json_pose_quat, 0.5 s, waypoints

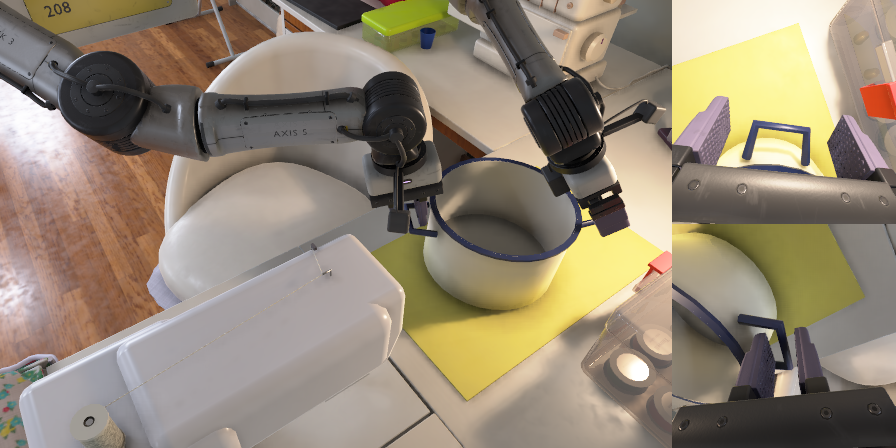R 575 222 890, 10 18 -98, -49 -85 -21, 23. L 709 458 899, 28 50 -82, 87 -50 -1, 94. Base. Camera 939 -149 1397, -57 39 -72, 56 83 0
{"right": {"position": [0.575, 0.222, 0.890], "rotation": [0.103, -0.961, 0.256, -0.025], "gripper": 0.023}, "left": {"position": [0.709, 0.458, 0.899], "rotation": [0.152, -0.828, -0.476, -0.256], "gripper": 0.094}, "base": [0.000, 0.000, 0.000]}

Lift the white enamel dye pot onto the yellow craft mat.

{"right": {"position": [0.538, 0.201, 0.982]}, "left": {"position": [0.667, 0.416, 0.982], "rotation": [0.152, -0.827, -0.476, -0.256]}}
